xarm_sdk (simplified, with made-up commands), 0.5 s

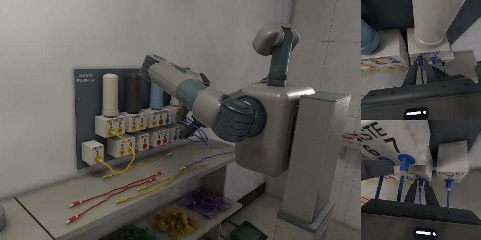R 639 -220 108, 56 35 -75, 2 -91 -41, 24. L 639 -177 220, 54 -9 -83, -1 -99 11, 24. Camera -341 969 590, 63 -74 -25, -75 -66 6
right.set_servo_cartesian([638.7, -219.8, 107.7, -151.6, -31.3, -14.5])
right.set_gripper_position(158)
left.set_servo_cartesian([639.4, -177.3, 219.7, 172.5, -32.7, 3.8])
left.set_gripper_position(158)

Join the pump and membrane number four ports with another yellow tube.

right.set_servo_cartesian([614.4, -246.9, 167.1, -151.5, -31.2, -14.5])
right.set_gripper_position(136)
left.set_servo_cartesian([622.5, -175.4, 246.2, 172.7, -32.4, 3.7])
left.set_gripper_position(136)
